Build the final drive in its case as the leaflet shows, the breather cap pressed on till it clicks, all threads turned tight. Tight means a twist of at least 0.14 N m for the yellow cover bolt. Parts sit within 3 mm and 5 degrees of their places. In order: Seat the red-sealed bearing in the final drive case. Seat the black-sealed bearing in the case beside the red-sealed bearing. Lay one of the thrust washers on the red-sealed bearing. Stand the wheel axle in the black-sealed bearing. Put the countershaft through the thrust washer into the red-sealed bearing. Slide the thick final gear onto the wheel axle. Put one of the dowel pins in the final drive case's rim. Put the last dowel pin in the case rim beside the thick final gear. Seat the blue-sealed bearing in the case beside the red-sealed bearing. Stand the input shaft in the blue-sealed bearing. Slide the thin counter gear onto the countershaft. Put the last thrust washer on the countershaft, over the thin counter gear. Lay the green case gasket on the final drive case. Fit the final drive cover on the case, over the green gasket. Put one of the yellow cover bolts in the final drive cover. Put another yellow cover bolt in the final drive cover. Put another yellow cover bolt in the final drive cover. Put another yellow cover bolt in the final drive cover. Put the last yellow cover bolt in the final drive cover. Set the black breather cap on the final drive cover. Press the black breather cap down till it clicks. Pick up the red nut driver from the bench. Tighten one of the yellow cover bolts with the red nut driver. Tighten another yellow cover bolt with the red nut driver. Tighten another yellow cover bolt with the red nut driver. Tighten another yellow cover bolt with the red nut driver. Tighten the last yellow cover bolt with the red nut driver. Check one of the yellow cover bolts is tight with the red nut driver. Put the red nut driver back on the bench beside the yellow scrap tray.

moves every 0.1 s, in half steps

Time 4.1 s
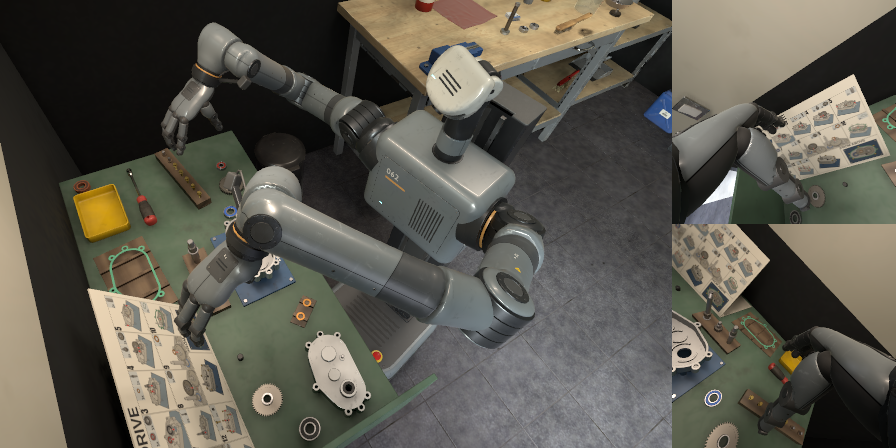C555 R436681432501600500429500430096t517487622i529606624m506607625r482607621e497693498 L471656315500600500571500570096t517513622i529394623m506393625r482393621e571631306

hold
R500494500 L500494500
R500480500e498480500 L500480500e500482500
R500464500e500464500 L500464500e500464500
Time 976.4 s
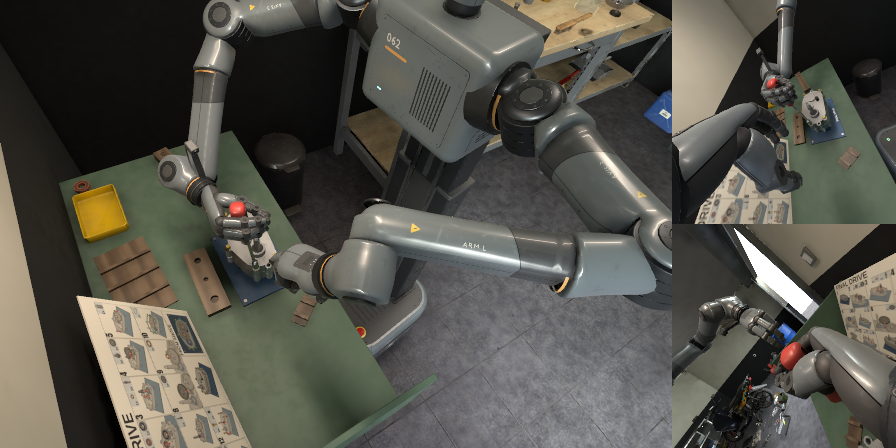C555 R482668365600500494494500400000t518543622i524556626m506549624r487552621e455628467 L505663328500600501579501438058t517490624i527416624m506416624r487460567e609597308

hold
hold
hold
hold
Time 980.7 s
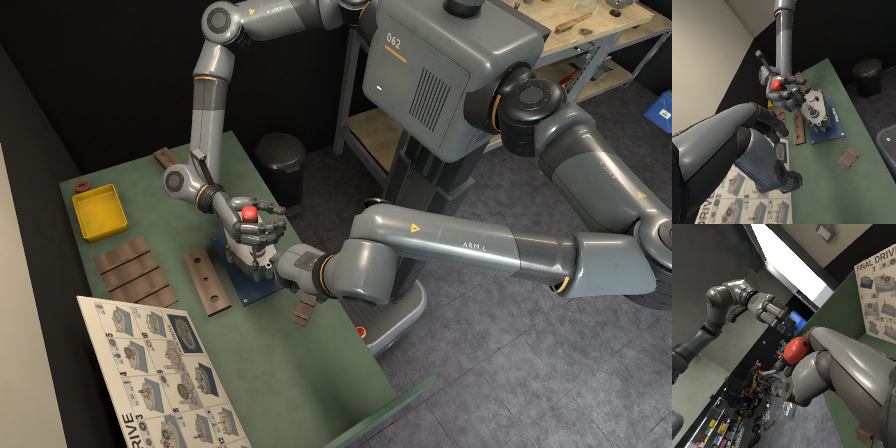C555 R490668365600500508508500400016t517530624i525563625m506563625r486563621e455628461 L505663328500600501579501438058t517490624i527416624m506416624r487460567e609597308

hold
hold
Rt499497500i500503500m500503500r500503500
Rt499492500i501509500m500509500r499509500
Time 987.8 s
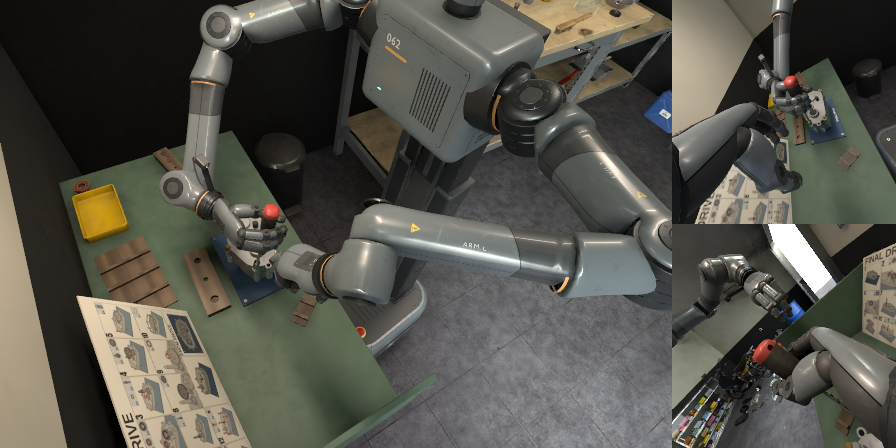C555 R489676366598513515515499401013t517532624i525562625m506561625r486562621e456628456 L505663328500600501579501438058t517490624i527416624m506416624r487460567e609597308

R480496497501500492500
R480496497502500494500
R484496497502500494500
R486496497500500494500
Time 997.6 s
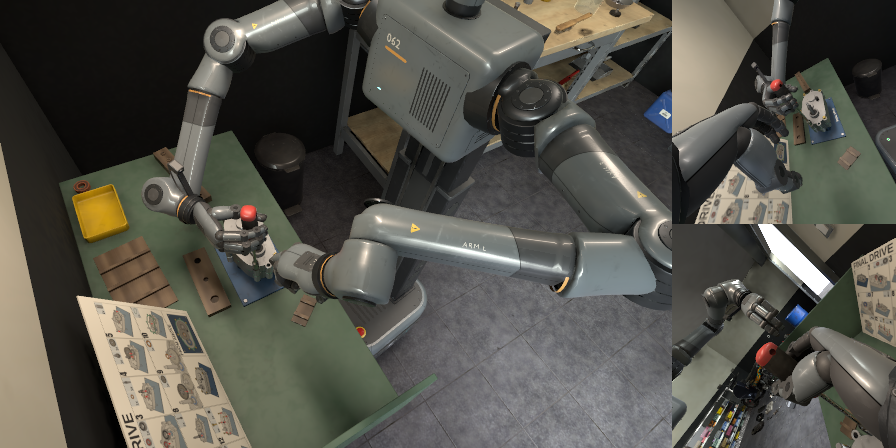C555 R480673364599500515515500401014t517531624i525562625m506561625r486562621e458632451 L505663328500600501579501438058t517490624i527416624m506416624r487460567e609597308

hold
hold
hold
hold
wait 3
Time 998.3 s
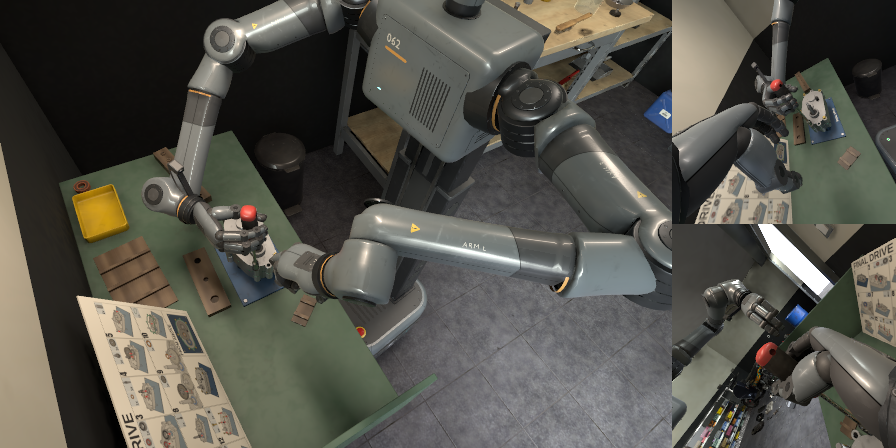C555 R480673364599500515515500401014t517531624i525562625m506561625r486562621e458632451 L505663328500600501579501438058t517490624i527416624m506416624r487460567e609597308

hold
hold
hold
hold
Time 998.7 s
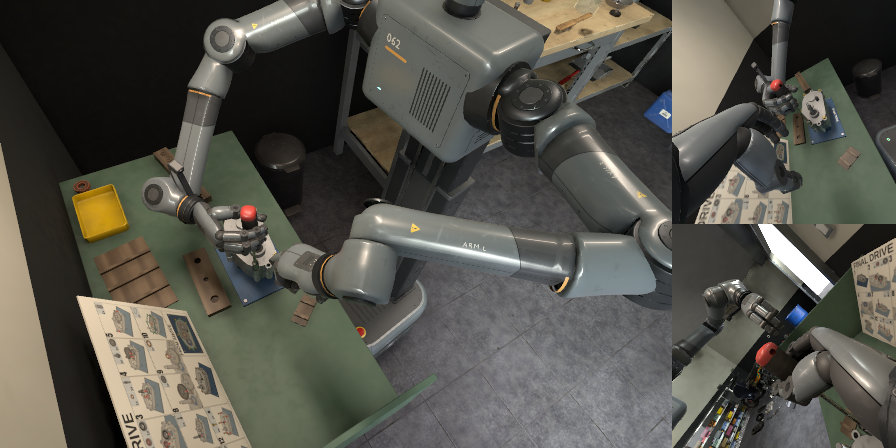C555 R480673364599500515515500401014t517531624i525562625m506561625r486562621e458632451 L505663328500600501579501438058t517490624i527416624m506416624r487460567e609597308

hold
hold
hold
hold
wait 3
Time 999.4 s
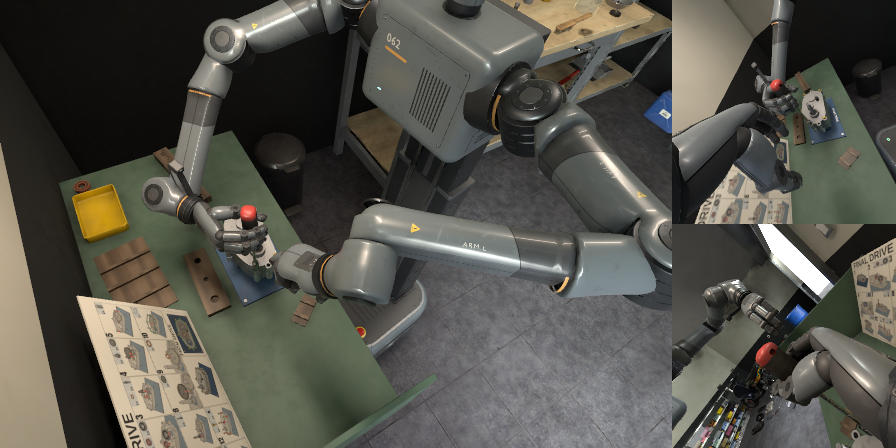C555 R480673364599500515515500401014t517531624i525562625m506561625r486562621e458632451 L505663328500600501579501438058t517490624i527416624m506416624r487460567e609597308

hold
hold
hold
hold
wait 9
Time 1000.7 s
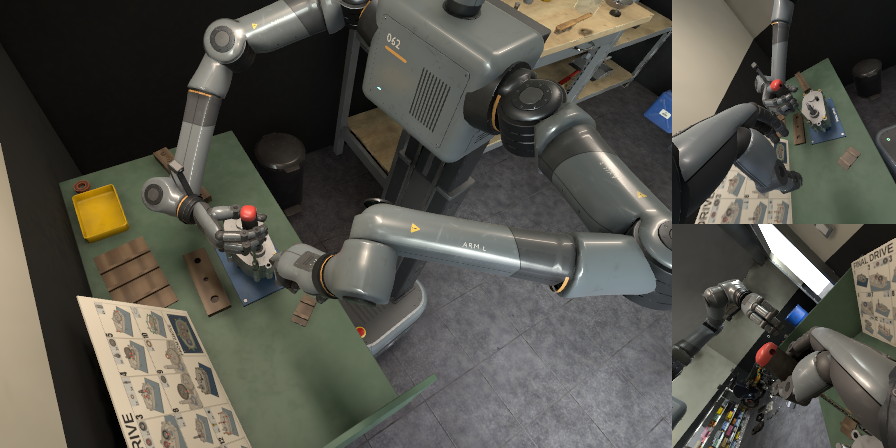C555 R480673364599500515515500401014t517531624i525562625m506561625r486562621e458632451 L505663328500600501579501438058t517490624i527416624m506416624r487460567e609597308

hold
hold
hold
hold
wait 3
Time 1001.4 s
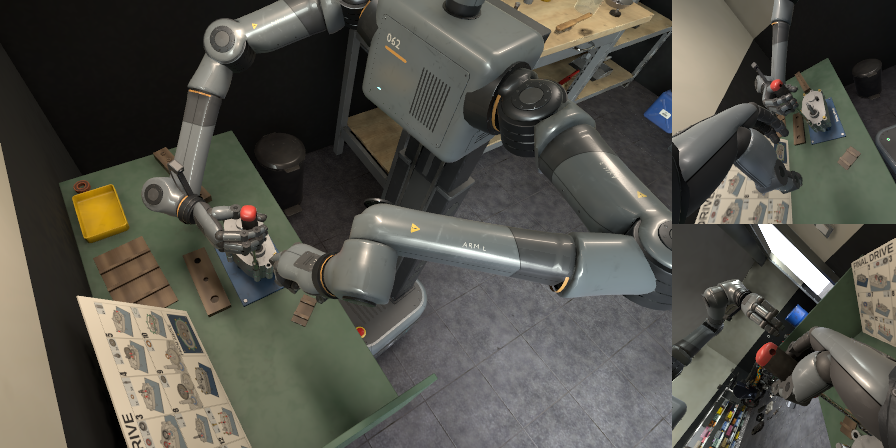C555 R480673364599500515515500401014t517531624i525562625m506561625r486562621e458632451 L505663328500600501579501438058t517490624i527416624m506416624r487460567e609597308

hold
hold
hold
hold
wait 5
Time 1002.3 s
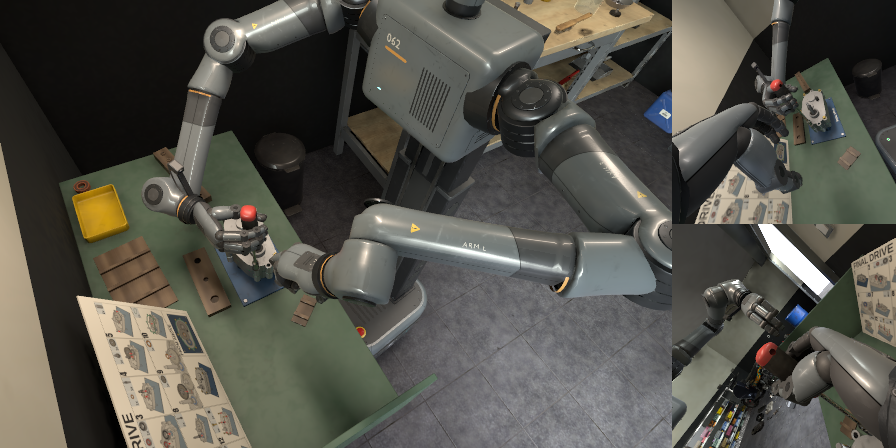C555 R480673364599500515515500401014t517531624i525562625m506561625r486562621e458632451 L505663328500600501579501438058t517490624i527416624m506416624r487460567e609597308

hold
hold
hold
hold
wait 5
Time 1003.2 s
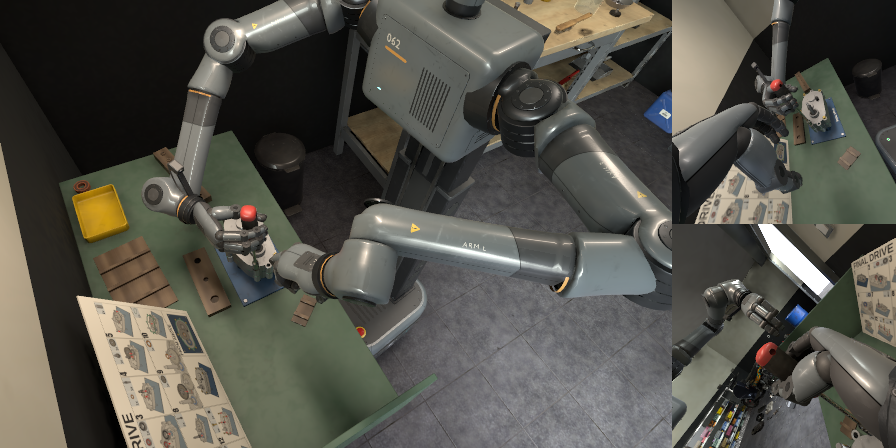C555 R480673364599500515515500401014t517531624i525562625m506561625r486562621e458632451 L505663328500600501579501438058t517490624i527416624m506416624r487460567e609597308

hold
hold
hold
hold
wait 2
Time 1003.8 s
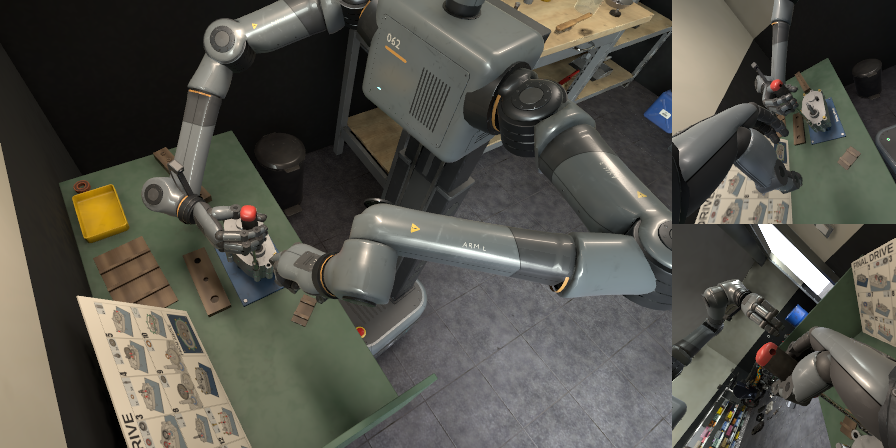C555 R480673364599500515515500401014t517531624i525562625m506561625r486562621e458632451 L505663328500600501579501438058t517490624i527416624m506416624r487460567e609597308

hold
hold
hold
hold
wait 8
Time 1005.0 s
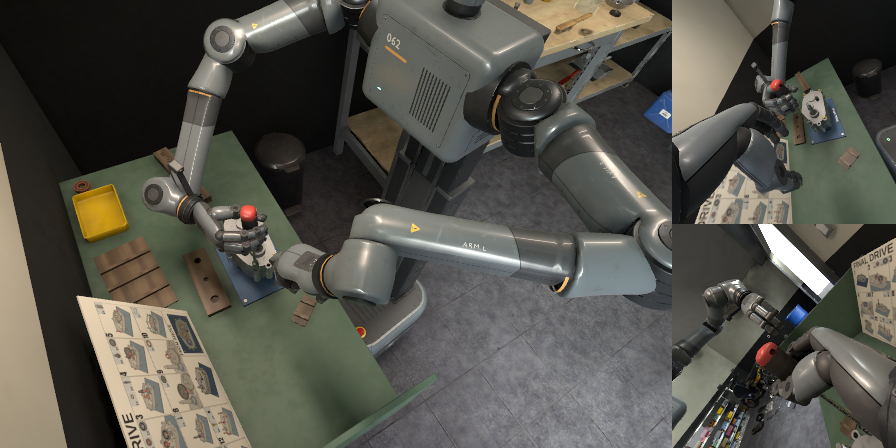C555 R480673364599500515515500401014t517531624i525562625m506561625r486562621e458632451 L505663328500600501579501438058t517490624i527416624m506416624r487460567e609597308

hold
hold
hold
L495490508t500496500i500504500m500503500
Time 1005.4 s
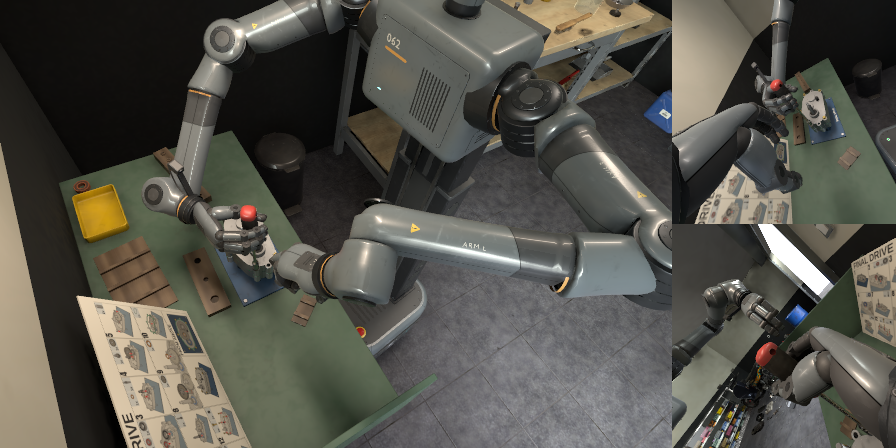C555 R480673364599500515515500401014t517531624i525562625m506561625r486562621e458632451 L505663328500600501579501438058t517490624i527416624m506416624r487460567e609597308

L489480515t500495500i500503500m500502500
L482468523t501484499i499508500m500507499r500500498
L476460530t500499500i500501500m500500501r500500501
L471462536500494500500t501489499i499507500m500506500r500500499
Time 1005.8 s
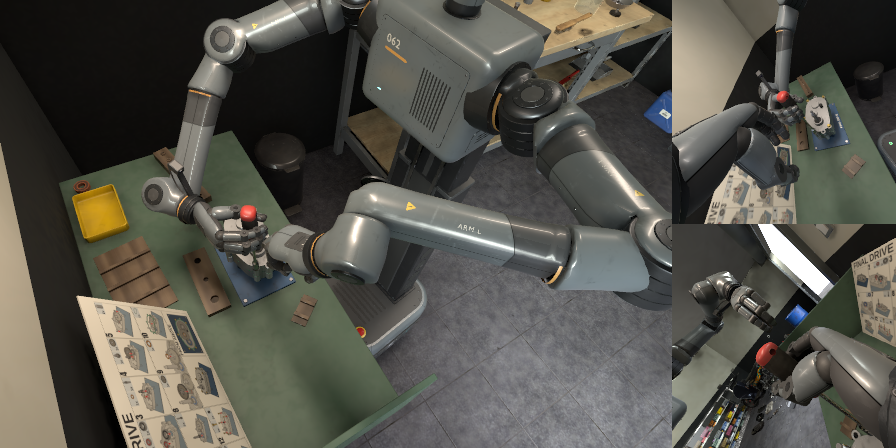C555 R480673364599500515515500401014t517531624i525562625m506561625r486562621e458632451 L501656334500600501579501439044t517482623i526422624m506420624r487460566e606596307

L469470538500488500500t500505500i500499500m500500501r500500501
L467480542500480500500
L462488549500470500500m500498500
L460494553500466500500
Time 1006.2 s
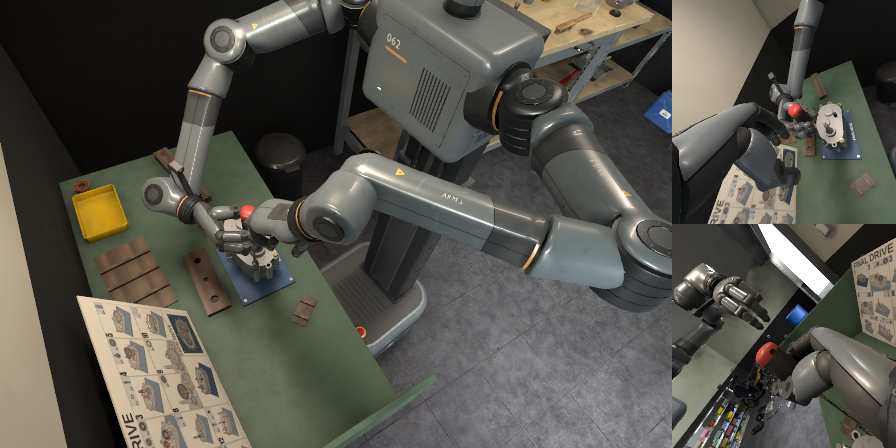C555 R480673364599500515515500401014t517531624i525562625m506561625r486562621e458632451 L493652343501600501589500454047t517485623i526421624m506421625r487460567e600596306

L458494557500464500500
L455494559500462502500
L456496557500464502500
L458496553500466502500
